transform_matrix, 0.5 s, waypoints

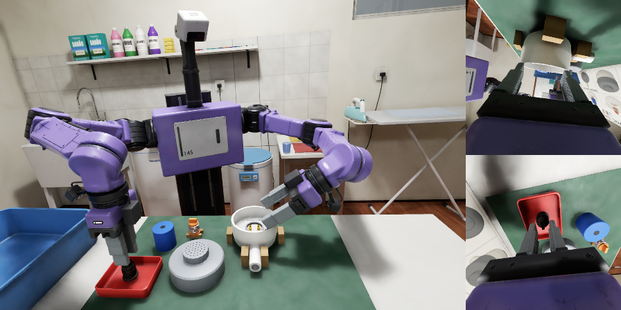R 568 -263 940, 0 0 -100, -92 40 0, 24. L 569 58 954, -34 -75 -57, 92 -40 -1, 75. Base. Camera 1030 -159 1281, -90 28 -33, 32 95 -7
right matrix: -0.401 -0.916 0.003 0.568 -0.916 0.401 0.001 -0.263 -0.002 -0.002 -1.000 0.940; gripper: 0.024
left matrix: 0.222 0.915 -0.336 0.569 0.520 -0.402 -0.754 0.058 -0.825 -0.008 -0.565 0.954; gripper: 0.075
base: 0.000 0.000 0.000

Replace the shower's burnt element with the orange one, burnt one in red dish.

right matrix: -0.400 -0.916 0.000 0.516 -0.916 0.400 -0.001 -0.176 0.001 0.000 -1.000 0.972; gripper: 0.030
left matrix: 0.229 0.916 -0.330 0.570 0.524 -0.402 -0.751 0.058 -0.820 -0.001 -0.572 0.950
